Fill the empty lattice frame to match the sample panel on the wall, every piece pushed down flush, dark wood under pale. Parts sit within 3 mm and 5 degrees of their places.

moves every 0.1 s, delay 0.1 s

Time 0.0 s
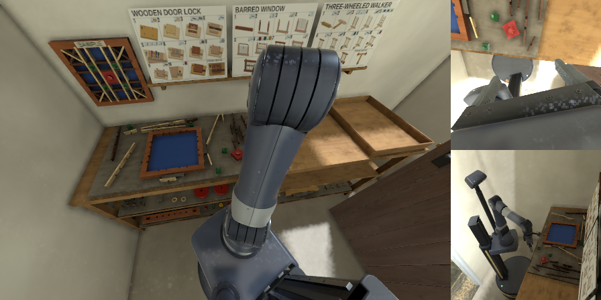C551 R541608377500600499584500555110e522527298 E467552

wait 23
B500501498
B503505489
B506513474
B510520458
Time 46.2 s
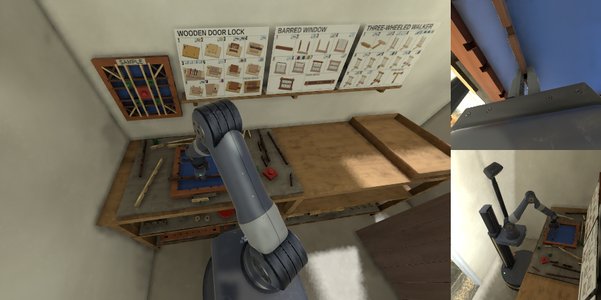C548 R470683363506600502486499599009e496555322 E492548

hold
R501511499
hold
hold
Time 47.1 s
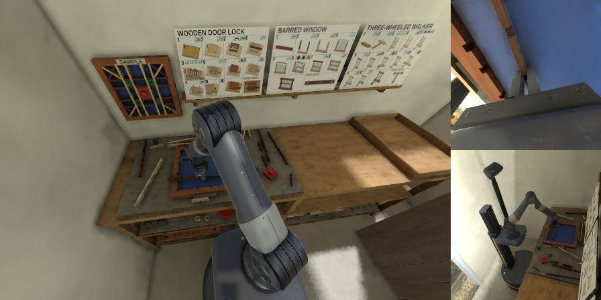C548 R470683363506600501486500599009e496555322 E492548

R501484499
R501490499
hold
hold
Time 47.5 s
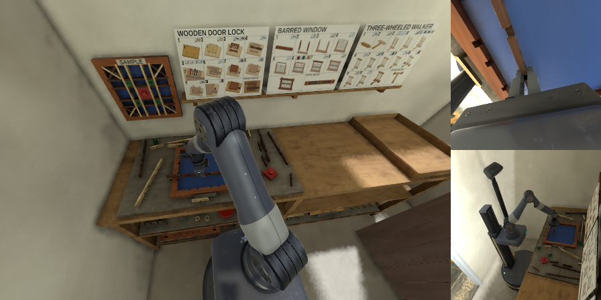C548 R470677363506600501486500599009e498552319 E492548

R508501501503500499500
R515502503506500498500
R518502504507500497500
R518503503507500497500
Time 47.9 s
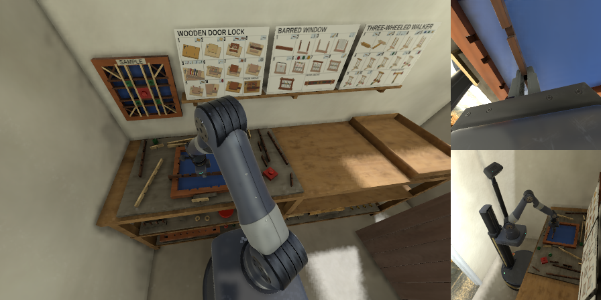C548 R473678364508600505486496599009e499551319 E492548

R517503503506500497500
R516502503506500497500
R510501502
R504500500
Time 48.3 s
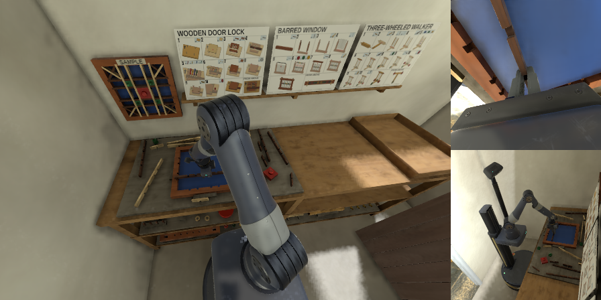C548 R480679365512598515485487598009e500550318 E492548

hold
hold
R501500499
R501501499500500499500
R501503500
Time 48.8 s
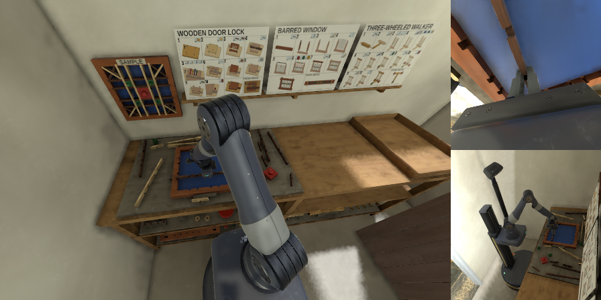C548 R481680365513598516485486598009e500550318 E492548

R500504500
R499503499500500501500
R498502498
R499502497
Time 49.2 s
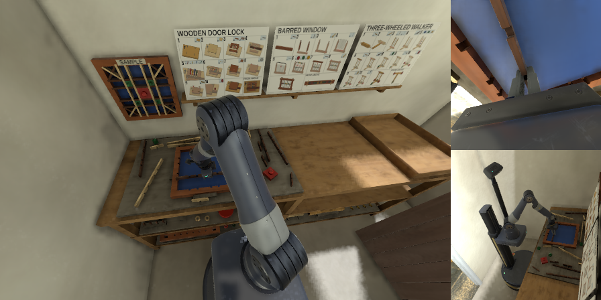C548 R481681365513598516485486598009e499551319 E492548

R501502496
R501502495498500501500
R501503496497500500500
R501504497494500499500
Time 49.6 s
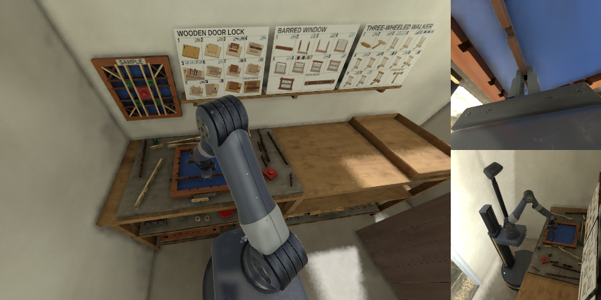C548 R481682364512598515486487598009e499551319 E492548

R501505498492500499500
R501507499491500499500
R500508499493500499500
R500509499
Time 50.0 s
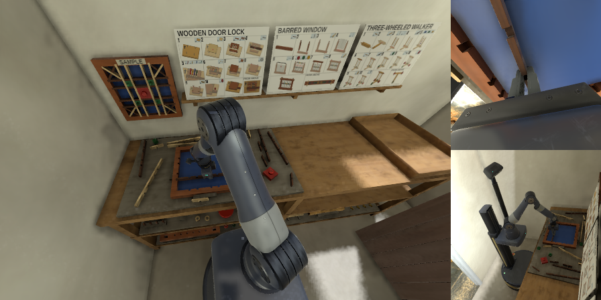C548 R481684364514599504486499599009e499554322 E492548

R500509499499500500500
R500506499
hold
hold
R500503499500500500512
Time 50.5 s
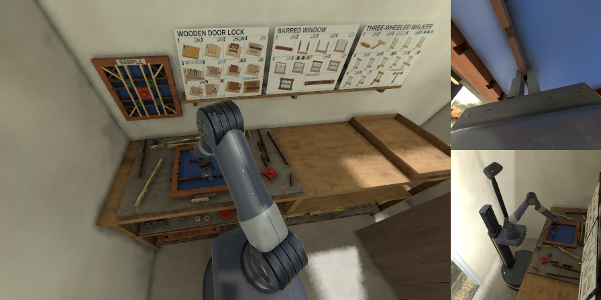C548 R480686364515599502486500599009e498557325 E492548

hold
R500502499
R500499499
R500487499
R503473501500501500500
R514466509501507501500
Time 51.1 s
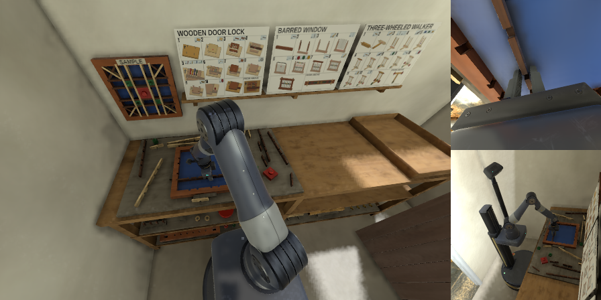C548 R481684364515599502486501599021e498555323 E492548

R527469519502514502500
R539481529503520502500
R546494536503524503500
R548501538503526503500
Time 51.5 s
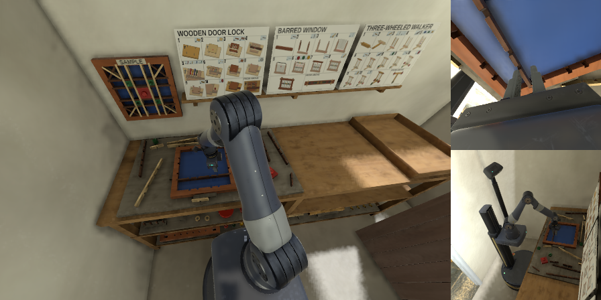C548 R491672372513599502505498600021e508549322 E492548

R550501538503526503500
R550501537503526503500
R549501537503527502500
R549501537502526502500
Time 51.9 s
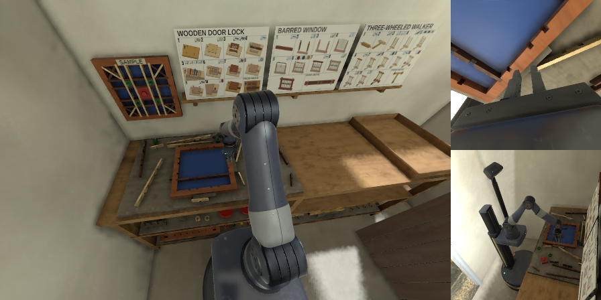C548 R512673389508600501543495590021e520553331 E492548

R548501537502526503500
R549501538502527503500
R549501538502526502500
R550501538501526502500
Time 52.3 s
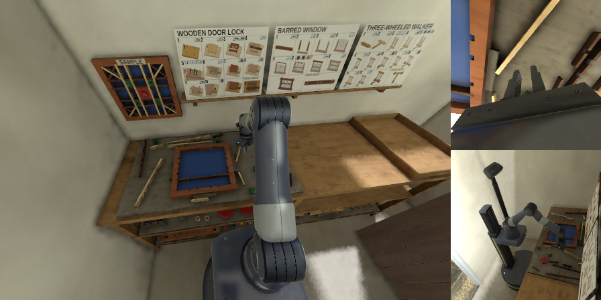C548 R532674406505600501576496565021e532561339 E492548

R550500537501527503500
R548500536501526503500
R544501534501524502500
R535501527501519501500
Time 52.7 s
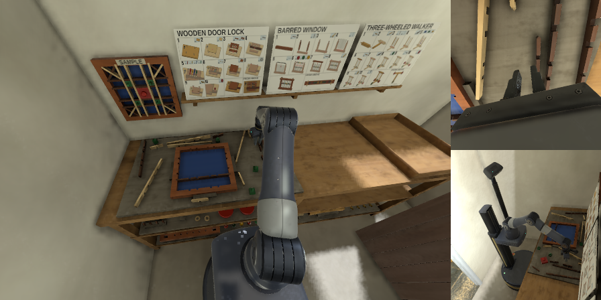C548 R553675423501600500595499530021e544576348 E492548

R525500519501513501500
R512499510501507500500
hold
R500499499500500500500
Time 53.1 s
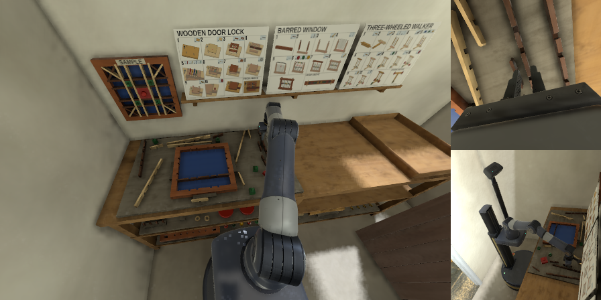C548 R565675432500600501600500509021e551589352 E492548

R500499499
hold
hold
hold
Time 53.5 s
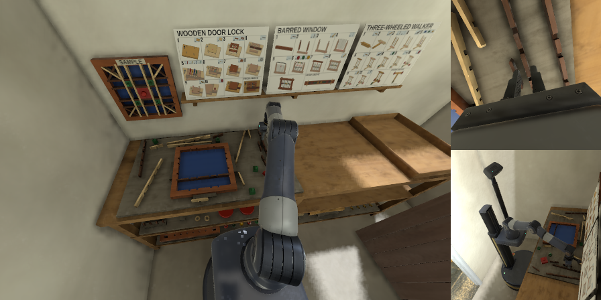C548 R565675432500600501600500509021e551590352 E492548

hold
hold
R499499498
hold
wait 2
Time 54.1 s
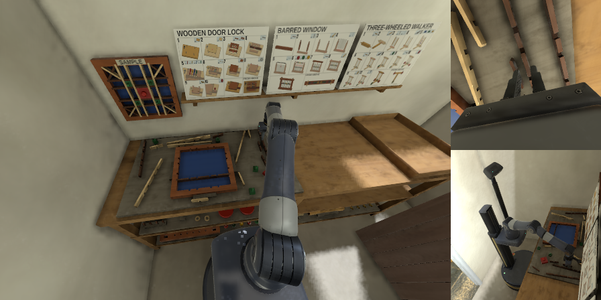C548 R565675432500600501600500509021e551589352 E492548

R501512499
R501525500
R501528500
R500522499
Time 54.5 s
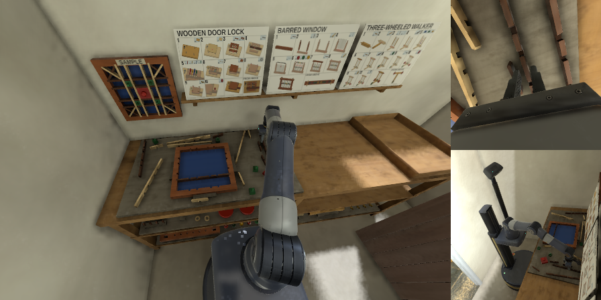C548 R565682432500600500600500509021e551592353 E492548

R500511499
hold
hold
R500499499500501500479
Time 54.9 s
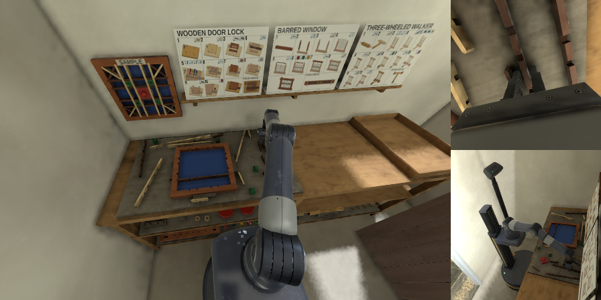C548 R565687432500600501600500509021e551596354 E492548

hold
hold
hold
hold
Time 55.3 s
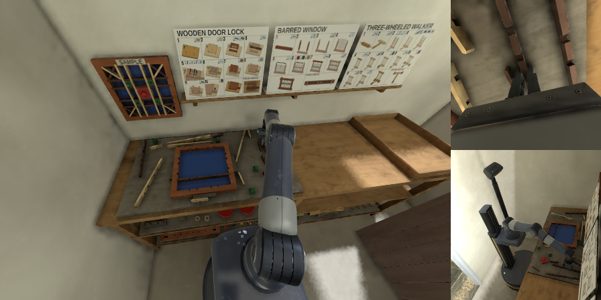C548 R565687432500600500600500508009e551596354 E492548

hold
R500485499
R498470499
R489462496500504500500
R477466492500510501500
R459477487500517502500
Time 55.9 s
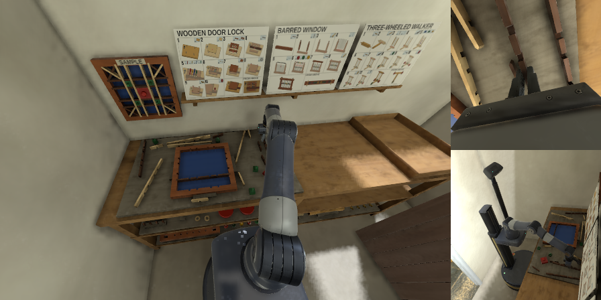C548 R563677431500600501600500506009e550589352 E492548

R445492482500523502500
R440500481500526502500
R439500481501526503500
R440499481501526503500
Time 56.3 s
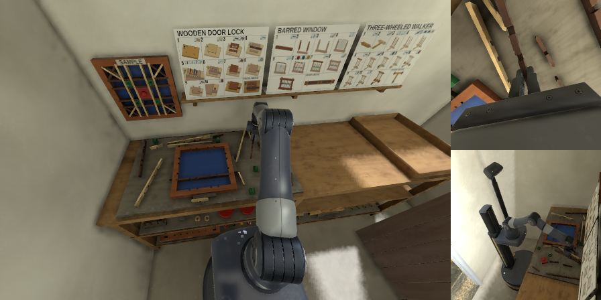C548 R542671425498600502597502474009e539575347 E492548

R441499481501526503500
R441500481502526503500
R441500481502526502500
R440499481502526502500
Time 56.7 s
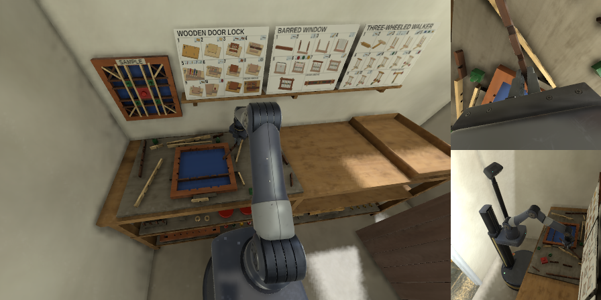C548 R515672417496600505579507439009e526567342 E492548

R441499482502526502500
R440499482502527502500
R441500482502527502500
R443502481502526501500
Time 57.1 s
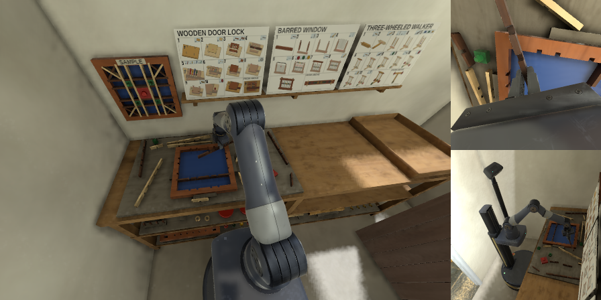C548 R489672409497599510549510413009e513563337 E492548

R448505483502523501500
R463512488502517501500
R480517493501510501500
R493512497
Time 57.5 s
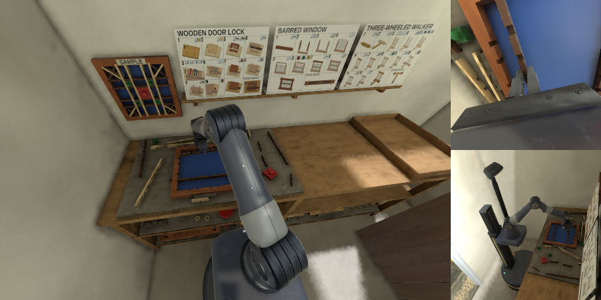C548 R468675402501599514518513402009e500565334 E492548

hold
hold
hold
hold
hold
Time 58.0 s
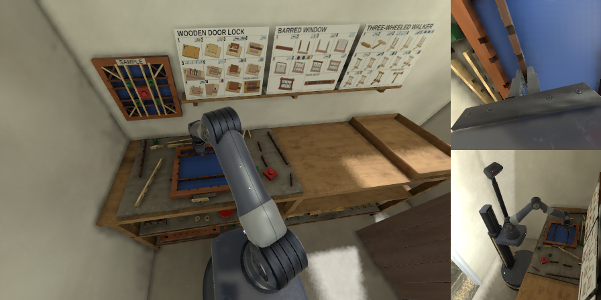C548 R465678401500599514514514402009e498568334 E492548

R502499499
hold
R502499500
hold
hold
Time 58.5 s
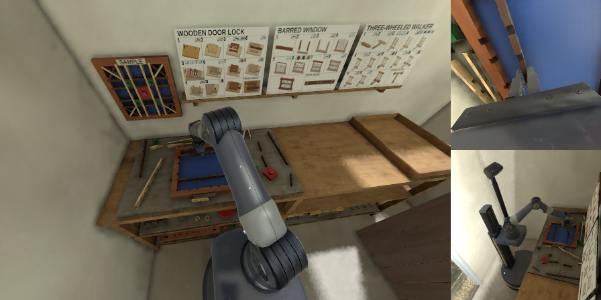C548 R466678401500599514514514402009e498568334 E492548

hold
R501500498500501500500
R502501498499501499500
R502503498
R501504499
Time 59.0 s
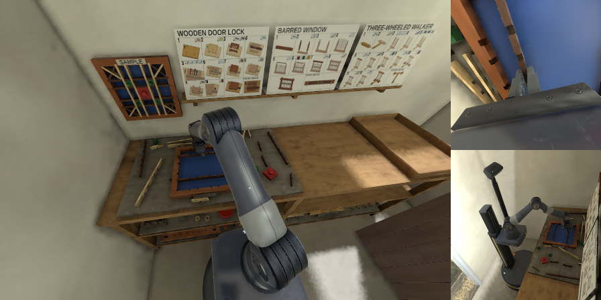C548 R466679401501599513513513402009e498568334 E492548

R499502498500500501500
R498501498500500501500
R499501497
R501500496
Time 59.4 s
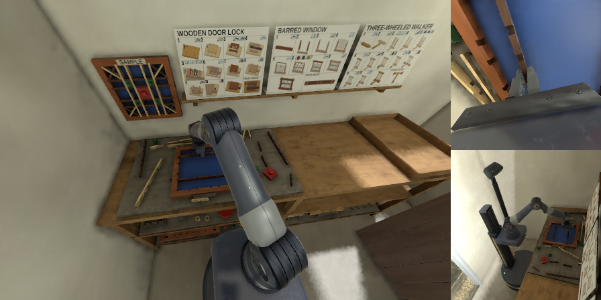C548 R466680401501599513513513402009e498569335 E492548

R501501496499500500500
R501502496497500500500
R501503497494500499500
R501505498492500499500
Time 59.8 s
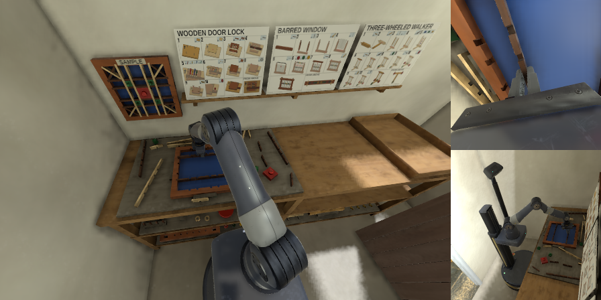C548 R466680400500599512514512402009e498569335 E492548

R500507499492500499500
R500509499493500499500
R500509498495500499500
R500509498
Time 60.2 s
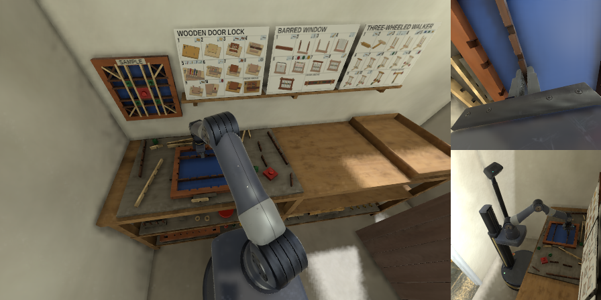C548 R466683400502600501514501401009e497575338 E492548

R500506498
hold
hold
R500501498500500500513
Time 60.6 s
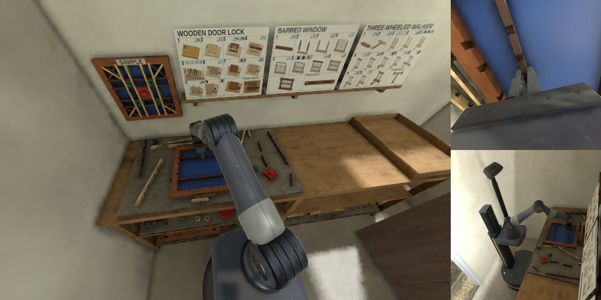C548 R465685400503600499514499401009e497577340 E492548

hold
R500500498
R501495500
R502483500
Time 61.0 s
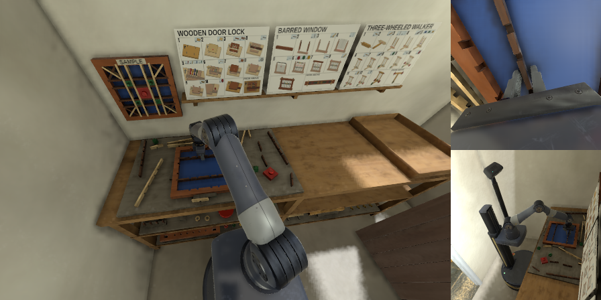C548 R465686400503600499514499401022e497577339 E492548

R505471500500499501500
R522469503500492501500
R541475508500485500500
R554486510500480500500
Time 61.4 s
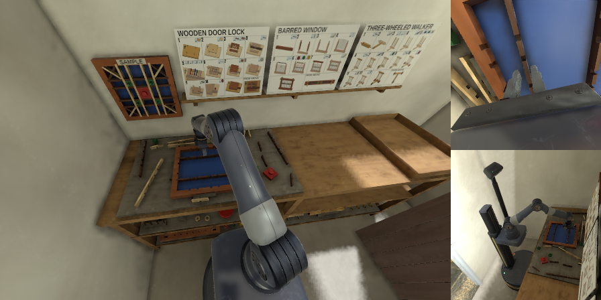C548 R472675402502600499522499402022e500571337 E492548

R559495511500478500500
R561500511500477500500
R560501512500476500500
R562501512500476500500
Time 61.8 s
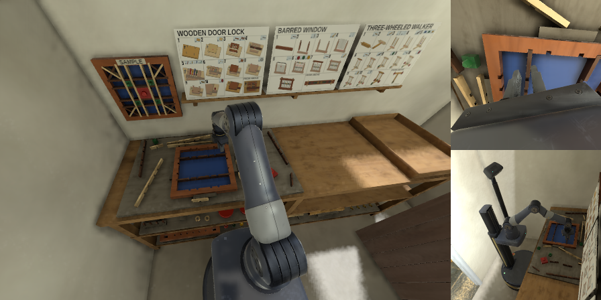C548 R497673407501600500553499415022e513566339 E492548

R561501511500477500500
R562500511500476499500
R561500512501476499500
R560501511501477500500
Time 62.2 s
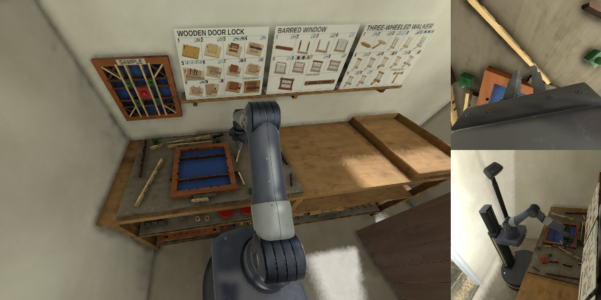C548 R523673413501600500579499439022e527566342 E492548

R561501511500476500500
R561501512500476499500
R561501512500476499500
R560500511500476500500
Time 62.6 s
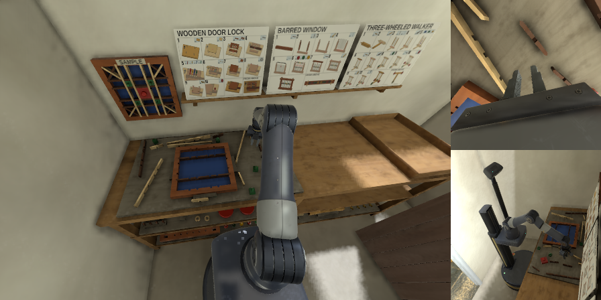C548 R549674418501600500596500471022e541570345 E492548

R561500511501476500500
R558501511501477500500
R556501510500478499500
R544501508500483499500
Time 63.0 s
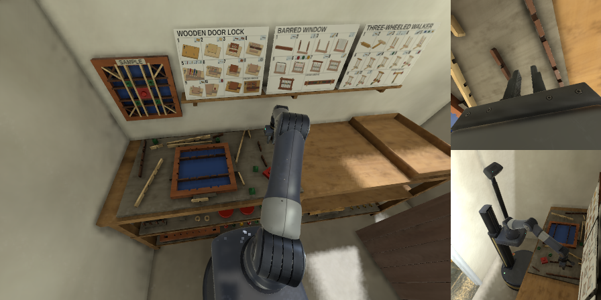C548 R575675424499600501600501506022e555580347 E492548

R530500505500488500500
R515499502501494500500
R505499500
R500499499500500499500
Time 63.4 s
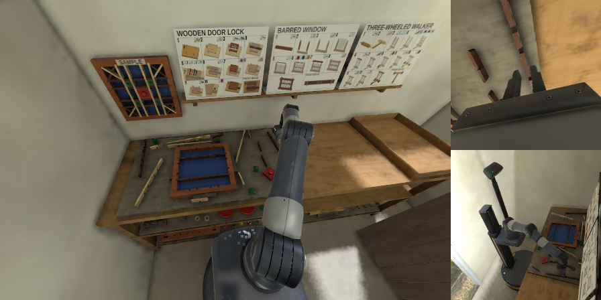C548 R586675426499600501598501521022e562588349 E492548

hold
hold
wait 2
R499499500
R498499500
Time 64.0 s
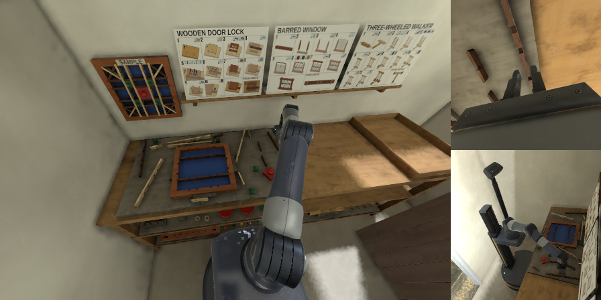C548 R587675426500600500598500521022e562588349 E492548

hold
hold
hold
R500512499
R500525499501499500500
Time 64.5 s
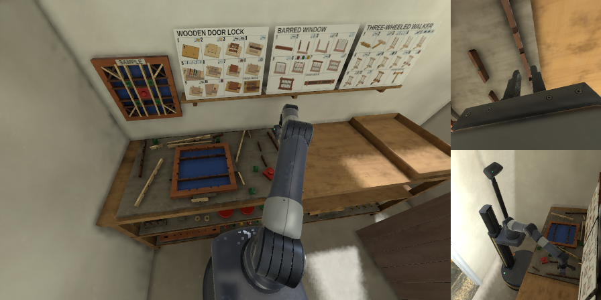C548 R586676426500600501598500521022e562588349 E492548

R499527499
R500520499
R500512499
R500503499
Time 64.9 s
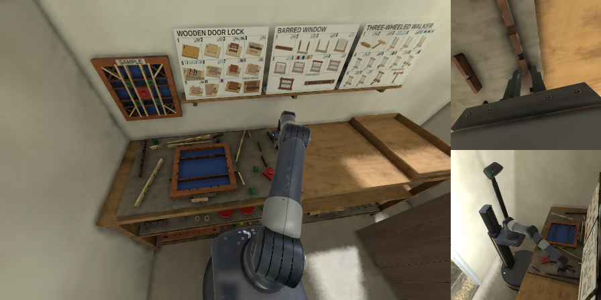C548 R586686426500600501598500522022e562594350 E492548

hold
hold
R500499499500500500478
hold
